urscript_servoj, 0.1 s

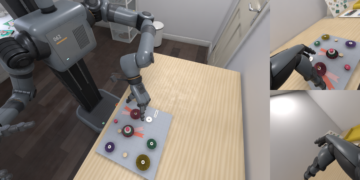R joints -29 15 48 131 -82 37 -155, 399 -416 286, 81 59 -3, 57 -77 27, 96, tips 17 -13 122, 29 106 124, 6 107 125, -18 107 121. L joints 68 40 -62 96 -123 62 -119, 538 -86 62, -11 -25 -96, -96 26 5, 70, tips 17 13 122, 29 -104 124, 6 -44 74, -13 -40 67. Torso joints 581. Camera 706 -311 602, -35 48 -81, 85 53 -5
servoj([-0.5006, 0.2631, 0.8446, 2.2914, -1.4230, 0.6378, -2.7112]) # right
rq_move(0) # right
set_thumb([0.017, -0.013, 0.122]) # right
set_index([0.029, 0.106, 0.124]) # right
set_middle([0.006, 0.107, 0.125]) # right
set_ring([-0.018, 0.107, 0.121]) # right
servoj([1.1795, 0.6913, -1.0828, 1.6672, -2.1418, 1.0889, -2.0797]) # left
rq_move(68) # left
set_thumb([0.017, 0.013, 0.122]) # left
set_index([0.029, -0.104, 0.124]) # left
set_middle([0.006, -0.044, 0.074]) # left
set_ring([-0.013, -0.040, 0.067]) # left
set_torso([0.581])

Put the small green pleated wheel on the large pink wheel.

servoj([-0.4998, 0.2641, 0.8438, 2.2902, -1.4240, 0.6373, -2.7107]) # right
servoj([1.1781, 0.6752, -1.0680, 1.6221, -2.1158, 1.0647, -2.0982]) # left
rq_move(84) # left
set_thumb([0.017, 0.008, 0.124]) # left
set_index([0.028, -0.098, 0.125]) # left
set_middle([0.006, -0.044, 0.075]) # left
